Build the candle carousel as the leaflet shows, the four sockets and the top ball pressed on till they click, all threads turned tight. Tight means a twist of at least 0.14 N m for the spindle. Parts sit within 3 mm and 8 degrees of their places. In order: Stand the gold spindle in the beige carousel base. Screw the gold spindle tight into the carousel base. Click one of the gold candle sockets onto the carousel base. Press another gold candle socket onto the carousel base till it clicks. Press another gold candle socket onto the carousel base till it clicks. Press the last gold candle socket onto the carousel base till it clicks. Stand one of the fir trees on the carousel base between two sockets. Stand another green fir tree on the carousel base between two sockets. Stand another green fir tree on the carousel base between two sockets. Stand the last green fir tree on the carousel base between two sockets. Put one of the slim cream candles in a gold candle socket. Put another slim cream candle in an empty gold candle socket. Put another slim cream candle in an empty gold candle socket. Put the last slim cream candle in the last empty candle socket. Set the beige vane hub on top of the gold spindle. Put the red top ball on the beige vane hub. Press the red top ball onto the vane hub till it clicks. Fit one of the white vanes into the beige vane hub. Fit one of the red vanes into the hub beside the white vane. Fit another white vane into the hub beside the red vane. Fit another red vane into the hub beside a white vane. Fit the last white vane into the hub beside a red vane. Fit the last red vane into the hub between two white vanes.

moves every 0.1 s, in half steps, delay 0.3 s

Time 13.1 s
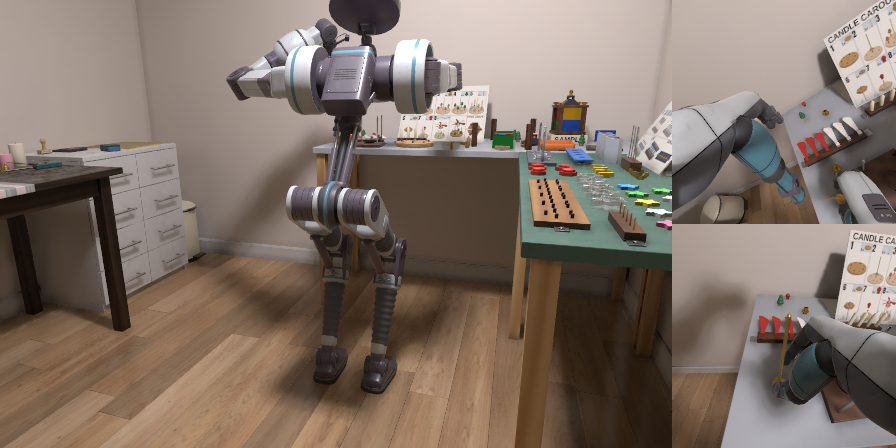C515 R506543822468591527564500577020t522530653i522586655m509555593e619486766 L507485843500600501465501406119t522514652i530370654m506370654e401487790

R496514500
R494524500
R496530500e492512503
R497532501e495512502
R500530500t499502500i500497500e493514502
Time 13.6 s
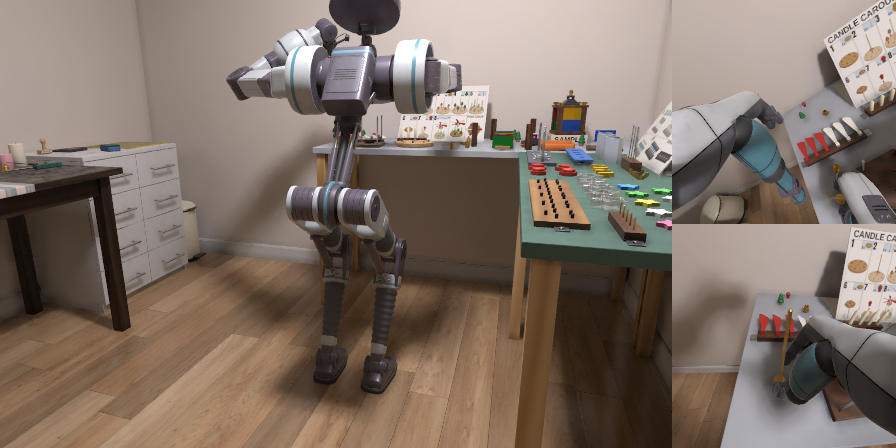C515 R506545822467591527564500576020t522530653i522586655m509555593e618487766 L507485843500600501465501406119t522514652i530370654m506370654e401487790

R500524500t500505500i501494500e496514500
R500520500t500505500i501494500
R500512500t500505500i501494500
Rt500504500i501494500
Rt500504500i500499500
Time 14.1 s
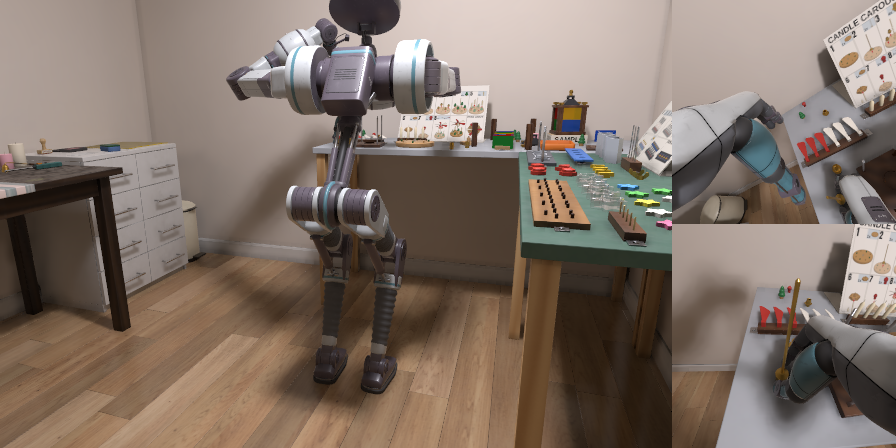C515 R505552822468591527565500576015t522533653i523582655m509554593e617491767 L507485843500600501465501406119t522514652i530370654m506370654e401487790

Rt500500499i500497499
Rt500506498i501492497m500500498
Rt500512497i502485496m500499496
Rt501517495i502483495
R500498500m500500496
R500492500m500500496
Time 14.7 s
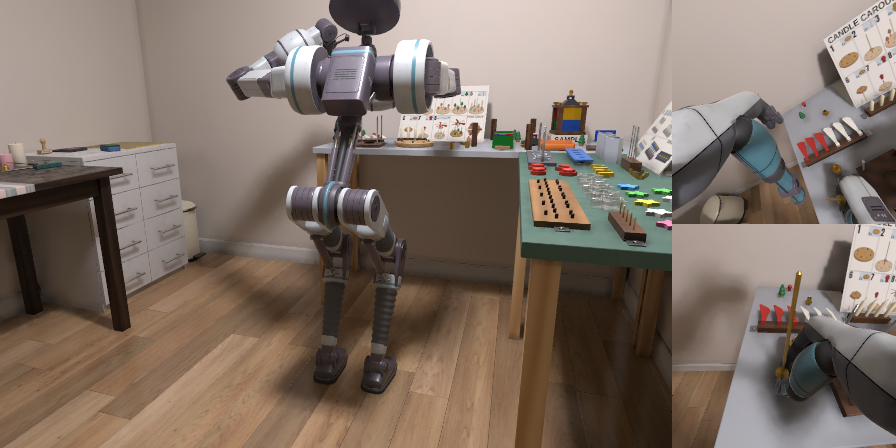C515 R505553822467591527564500576010t522536653i524578655m509555593e617492767 L507485843500600501465501406119t522514652i530370654m506370654e401487790

R500486500t502516496m500500496
R500478500m500500496
R501476498
R500476500m500500496
R500480500e500486500
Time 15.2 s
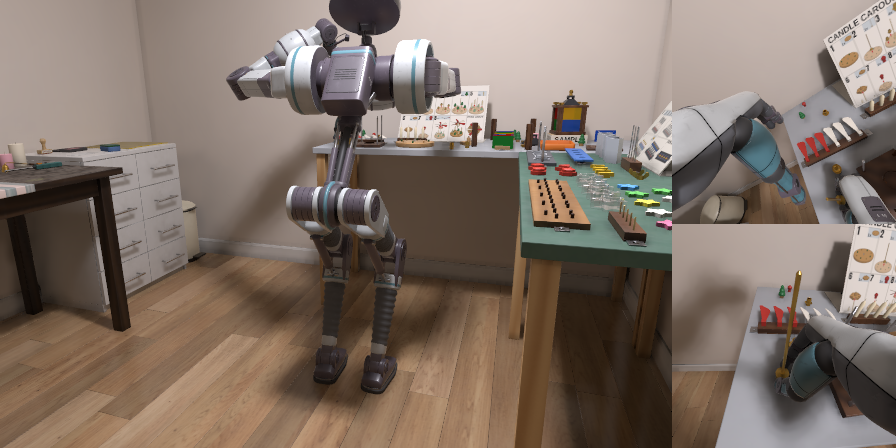C515 R505552822467591527564500576008t521537653i524576655m509554586e617491767 L507485843500600501465501406119t522514652i530370654m506370654e401487790

R500488500m500500497e497486501
Rm500501497
hold
hold
R507484494
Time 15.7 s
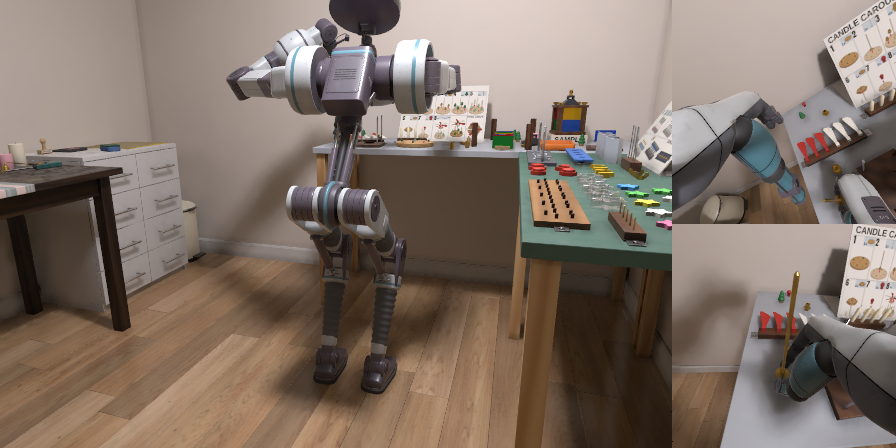C515 R505547822467591527564500576008t521537653i524576655m509554581e618488767 L507485843500600501465501406119t522514652i530370654m506370654e401487790

R514468486
R519450479
R520438476500496500500e525460486
R522422476500494500500e531448482
R523410479498490499500e539442476
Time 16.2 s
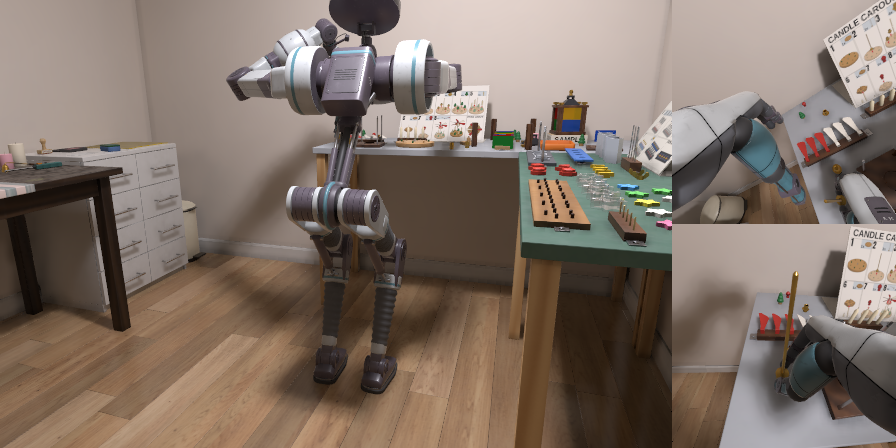C515 R507544820467591527565500576008t521537653i524576655m509555579e619487766 L507485843500600501465501406119t522514652i530370654m506370654e401487790

R531412482498486499500
R539422487500482500500
R556440489500480500500
R570458490497478501500e590486438
R588476489497476501500e605498422
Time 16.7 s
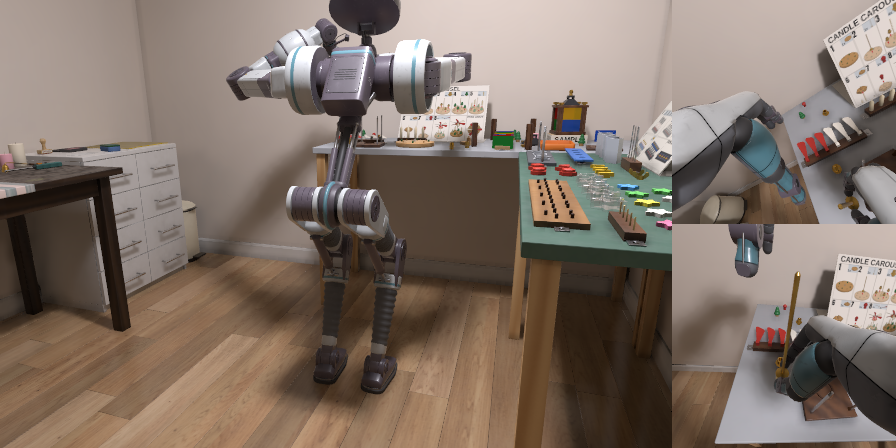C515 R512525814466591525559500581008t521537653i524576655m509555579e628475761 L507485843500600501465501406119t522514652i530370654m506370654e401487790

R602490485499476502500e610510409
R612498483499478502500e614524398
R613498483499478502500e605528393
R611498485499478502500e599524386
R611502485499478502500t503516495m500501500e584524387
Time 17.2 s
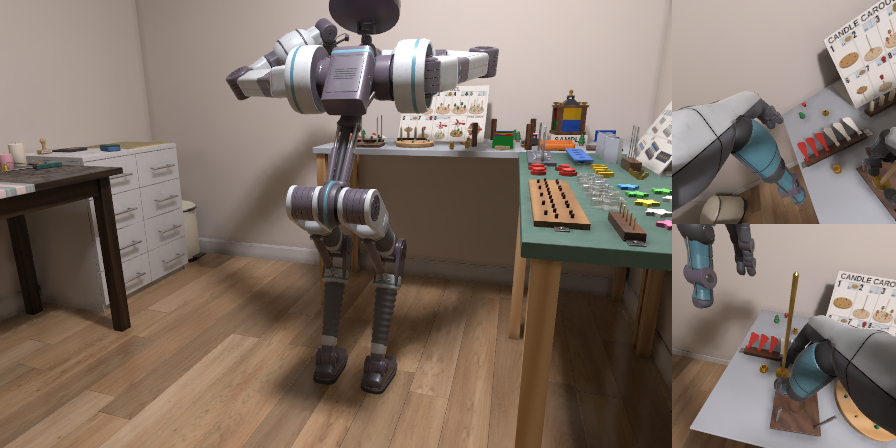C515 R531515811462591518542500591008t521537653i524576655m509555579e651473744 L507485843500600501465501406119t522514652i530370654m506370654e401487790

R609506484500478500500e576524386
R605516484498478499500e565528392
R599528487497478501500e554532399
R595540487499478502500e543532405
R590554487499478502500e536532411
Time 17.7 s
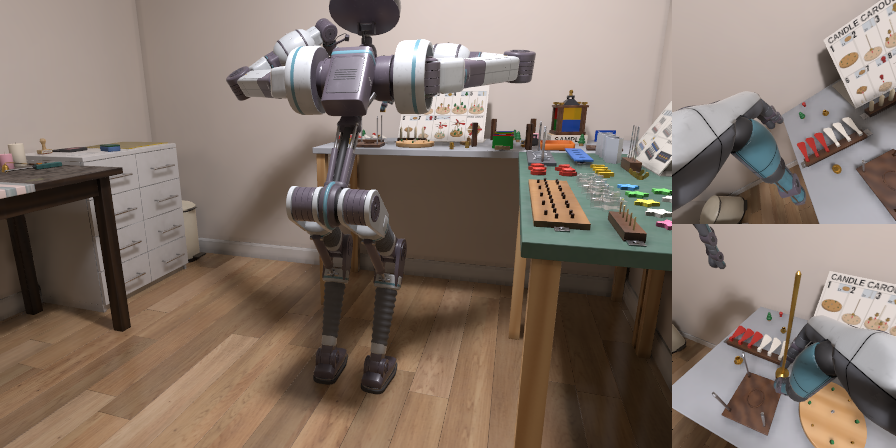C515 R559515806459591510524500597009t522537653i524576655m509556578e675479716 L507485843500600501465501406119t522514652i530370654m506370654e401487790

R582562488499478502500e527532425
R570566490499482502500
R557562492500486500500
R541552494500490500500
R527542495500492500500
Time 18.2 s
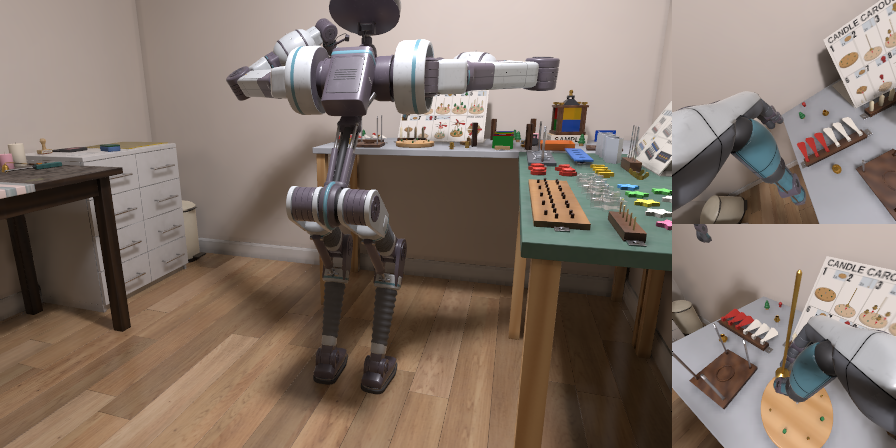C515 R583526802458591501504501600009t522537653i524577655m509556578e685487692 L507485842500600501465501406119t522514652i530370654m506370654e401487790

R514530497
R507520498
R502508501
hold
hold
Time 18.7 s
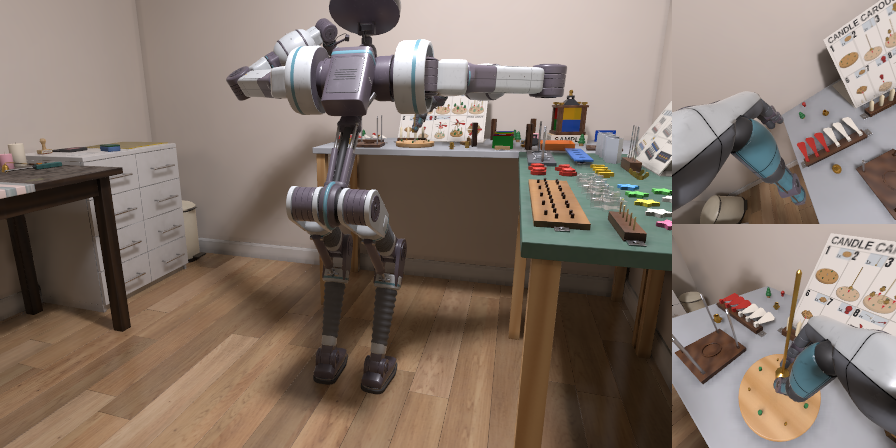C515 R593539801458590497495501600009t522537653i524576655m509556578e687493684 L507485843500600501465501406119t522514652i530370654m506370654e401487790

hold
R498502499
R499506497
R501508498502500501500
R501510498
R501510498503500499500
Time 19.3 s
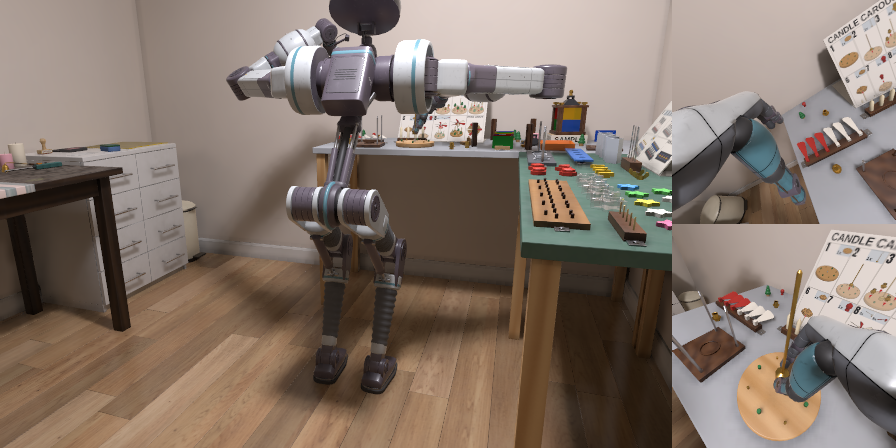C515 R593540801458590497496501600009t522537653i524577655m509556578e687494684 L507485843500600501465501406119t522514652i530370654m506370654e401487790

R501510498
R501510498502500501500
R499510497502500501500e502496494
R499508497e501496496
R500504500
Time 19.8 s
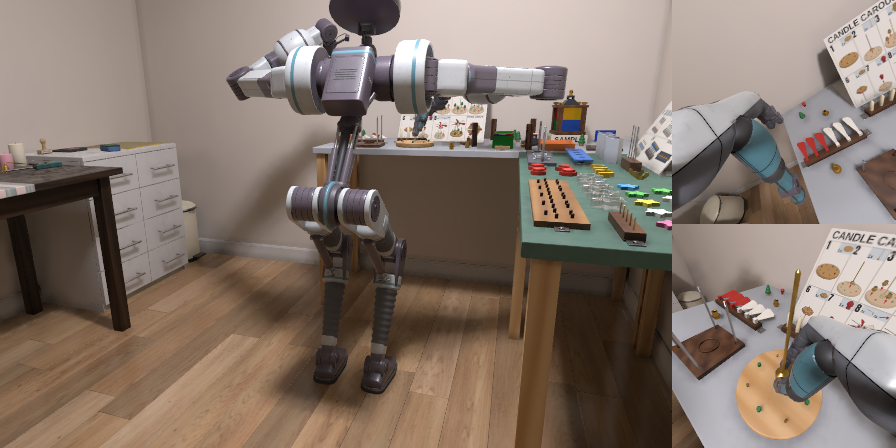C515 R593543800458591498496500600009t522537653i524576655m509556578e688495683 L507485843500600501465501406119t522514652i530370654m506370654e401487790

R500506500
R500506500
hold
R500504500
R500504500
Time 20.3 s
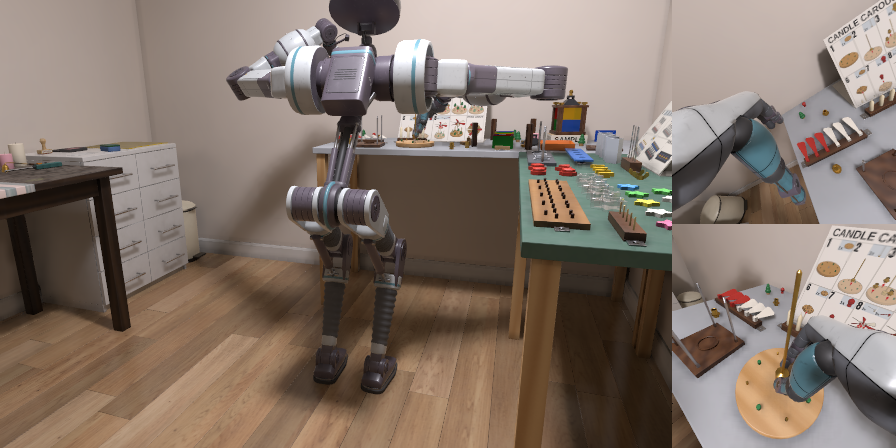C515 R593545800458591499496499600009t522537653i524576655m509556578e688495683 L507485843500600501465501406119t522514652i530370654m506370654e401487790

R500506500
R500506500
R500508500
hold
R500502500
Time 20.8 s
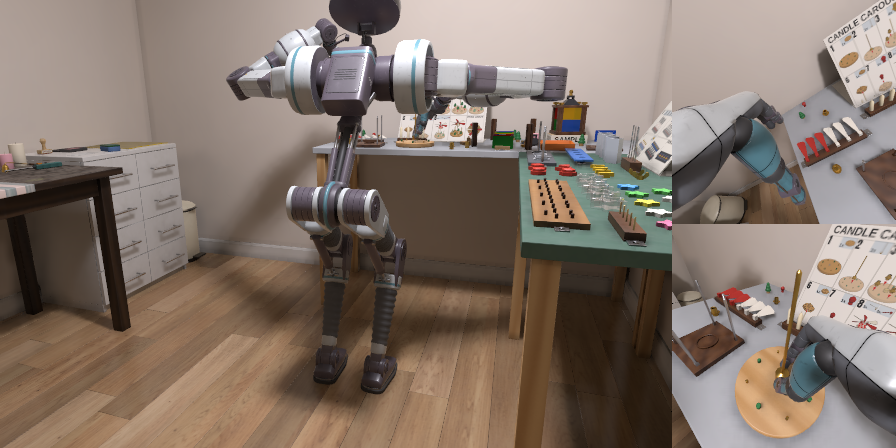C515 R593546800458591499496499600009t522537653i524577655m509556578e688496683 L507485843500600501465501406119t522514652i530370654m506370654e401487790

hold
hold
R499504497500514500500
R500506496500532500500
R498506493500550500500
R498506493499564497500
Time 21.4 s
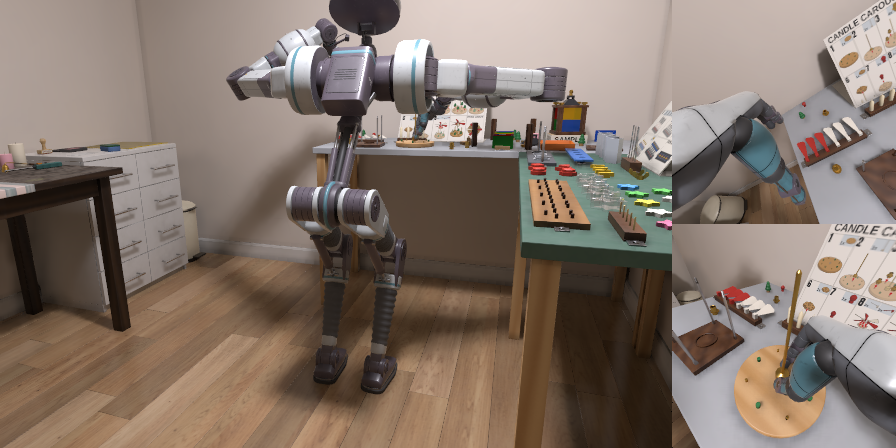C515 R593547800458591499496499600009t522537653i524577655m509556578e688496683 L507485843500600501465501406119t522514652i530370654m506370654e401487790

R497506492499574497500
R495506492501584498500
R494506493501592498500
R491504495499596497500e450532631
R491504496499592497500e440526640
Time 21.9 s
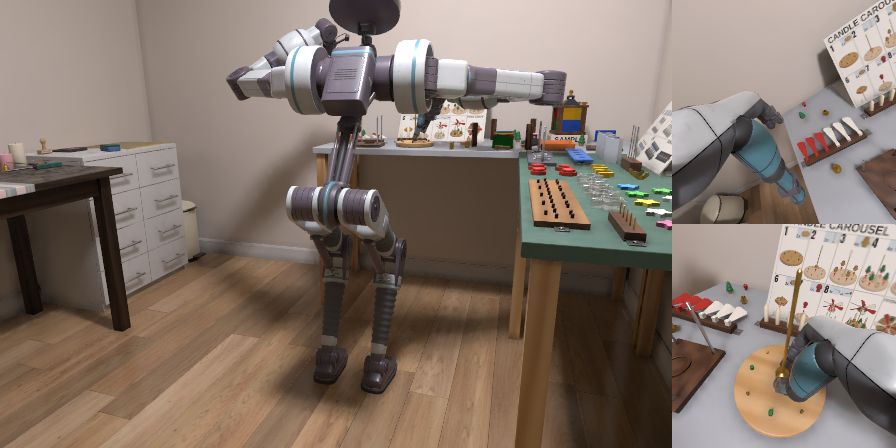C515 R593548799461591517539499592008t522537652i524577655m509556579e687500685 L507485842500600501465501406119t522514652i530370654m506370654e401487790

R493504497499572497500e443522615
R494504498497548497500e457518580
hold
R498504499497508497500
R500504500
